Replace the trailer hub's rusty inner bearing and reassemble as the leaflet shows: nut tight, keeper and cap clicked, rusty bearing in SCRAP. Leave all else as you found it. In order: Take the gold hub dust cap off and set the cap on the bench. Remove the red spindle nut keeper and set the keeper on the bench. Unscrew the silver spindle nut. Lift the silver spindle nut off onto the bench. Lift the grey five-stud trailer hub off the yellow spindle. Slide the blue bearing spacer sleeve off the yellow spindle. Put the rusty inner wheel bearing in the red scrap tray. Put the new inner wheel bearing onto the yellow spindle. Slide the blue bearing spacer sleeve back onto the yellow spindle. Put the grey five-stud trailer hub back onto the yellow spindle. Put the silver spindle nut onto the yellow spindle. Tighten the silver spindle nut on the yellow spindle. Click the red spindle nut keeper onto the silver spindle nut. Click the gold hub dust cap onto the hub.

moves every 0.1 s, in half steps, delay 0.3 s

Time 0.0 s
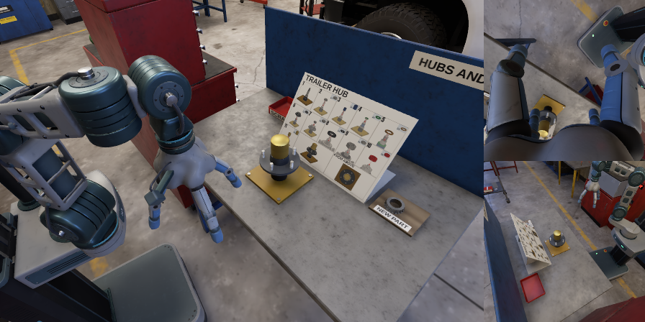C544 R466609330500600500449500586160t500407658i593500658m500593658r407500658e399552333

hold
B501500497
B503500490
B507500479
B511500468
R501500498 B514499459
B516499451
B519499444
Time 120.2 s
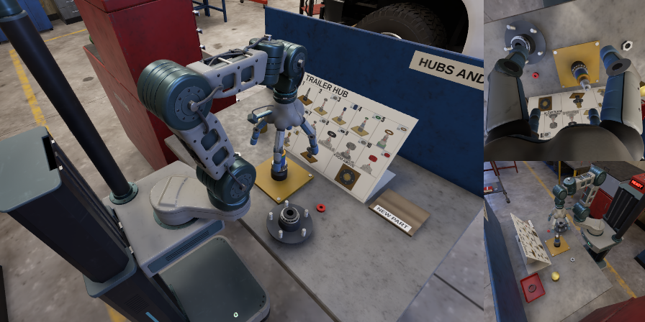C544 R517631392500600501529499596160t500408657i591500657m500592657r409500657e464556344

R505556411
R503578432
R503592453e526486491
R502588475e542484488
R500570490e542488492
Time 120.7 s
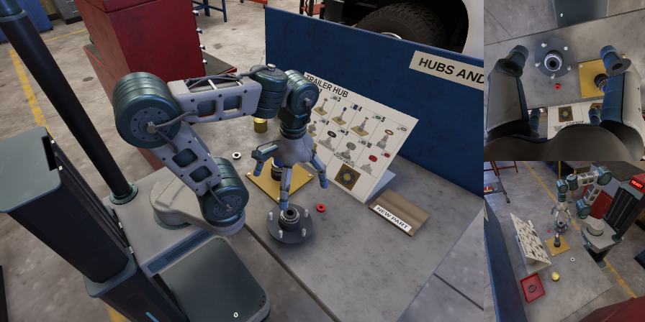C544 R519638365500600501529499596160t500408657i591500657m500592657r409500657e454557337

R500542500e528494497
R501518503
hold
hold
hold
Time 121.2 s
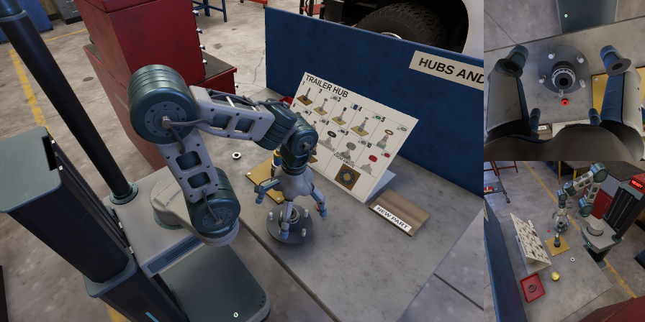C544 R519657358500600500529500596160t500408657i591500657m500592657r409500657e462554336

R500516500
R501534498e527496504
R501546498e538496504
R499550497e540500505
R498552499e542504509
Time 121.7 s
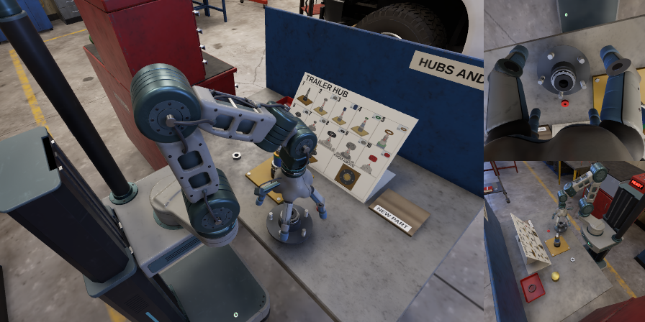C544 R519660358500600500529500596160t500408657i591500657m500592657r409500657e463554336

R500550500e542506509
R501544498e538508509
R501534498e529510507
R500518500
hold
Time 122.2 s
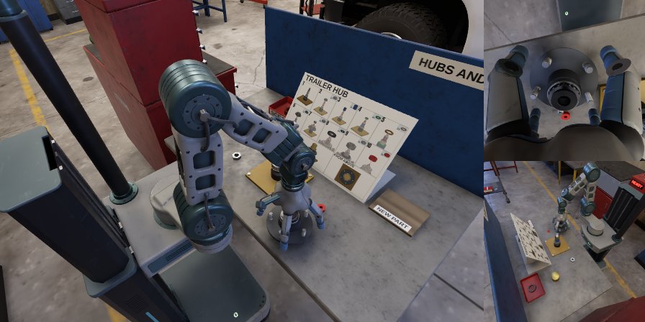C544 R519673358500600500529500596160t500408657i591500657m500592657r409500657e475554338

R500500500
hold
hold
Rt500512500i488500500m500488500r512500500
hold
Rt500511500i489500500m500489500r511500500
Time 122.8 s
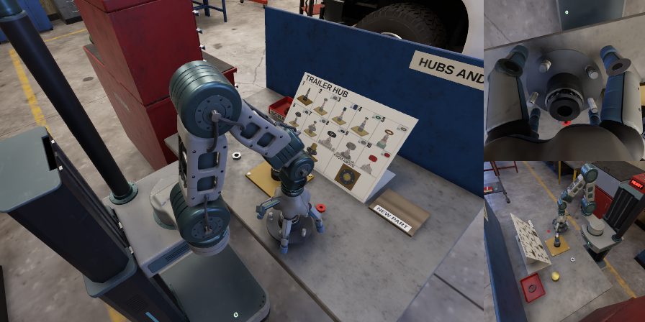C544 R520677358500600500529500596160t500408657i591500657m500592657r409500657e478555339

Rt500511500i489500500m500489500r511500500
Rt500501500i499500500m500499500r501500500
Rt500510501i484500502m500484502r516500502
Rt500526500i460500499m500461499r539500499
Rt500541497i439500491m500440491r560500491
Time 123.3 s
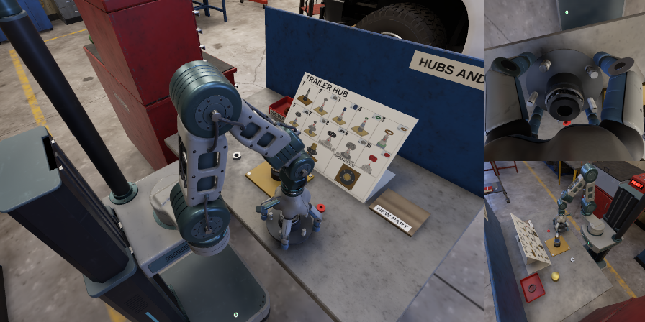C544 R520677358500600500529500596136t500423658i578500658m500578658r423500658e478555339

Rr559500490
Ri440500490
Rm500441490
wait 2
R500480500
R500454500
R502420501e438492463
R499394502e425492457
R497366501
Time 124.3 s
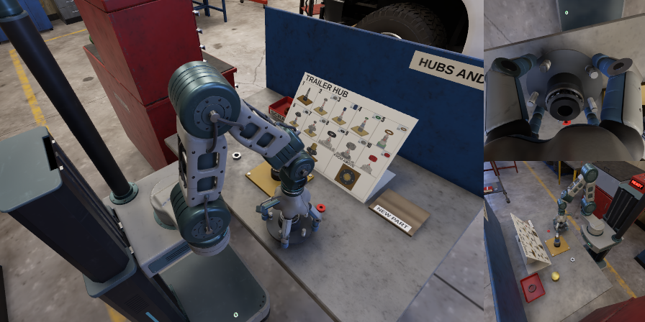C544 R519675358500600500529500596130t500426658i575500658m500575658r426500658e478555339

R501362503
R503370514
R499384523
R499394548
R497408568
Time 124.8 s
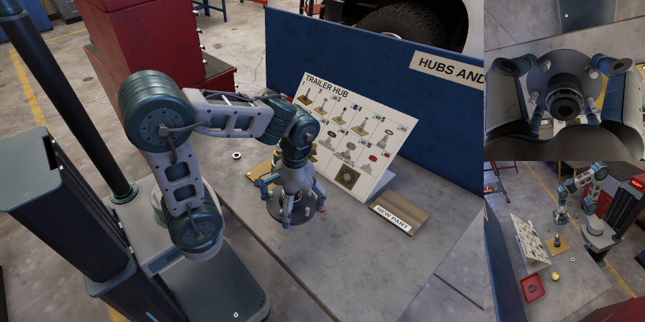C544 R519648358500600500529500596130t500426658i575500658m500574658r426500658e461553330

R495432589
R495454600
R494474609
R494486609
R494492609
